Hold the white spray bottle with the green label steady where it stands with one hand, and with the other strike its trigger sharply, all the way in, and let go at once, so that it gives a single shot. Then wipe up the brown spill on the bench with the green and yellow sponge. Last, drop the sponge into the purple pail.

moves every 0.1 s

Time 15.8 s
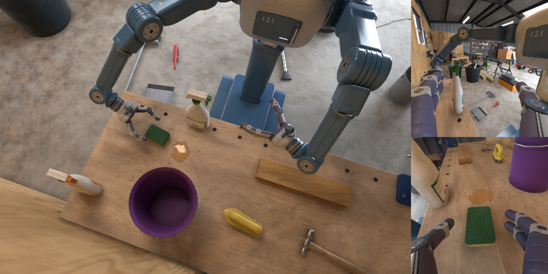C570 R442746348572557461452500412090t500446645i512553647m488553647e452661415 L548701344432500573573500568126t500575645i512426647m488426647e604634352

R505507503t500505500i500495500m500496500
R510517501
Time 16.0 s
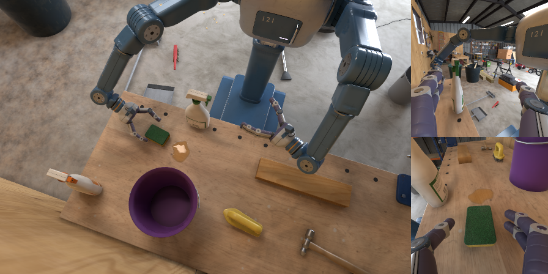C570 R443748348572557461452501412086t500448645i512551647m488551647e452662414 L548701344432500573573500568126t500575645i512426647m488426647e604634352

R511520500t500503500i500499500m500500499
R510518500t500509500i500495500m500495500
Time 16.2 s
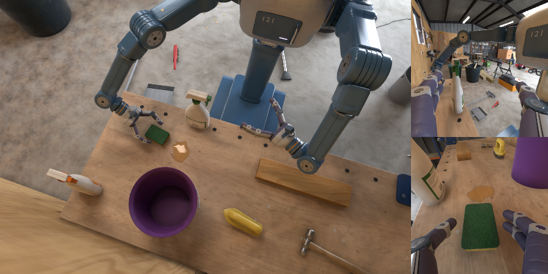C570 R445752347572557461452501412083t500450645i512549647m488550647e453666413 L548701344432500573573500568126t500575645i512426647m488426647e604634352

R510514501t500501500i500499500m500498500
R509511503500501500500t500506500i500492500m500492500
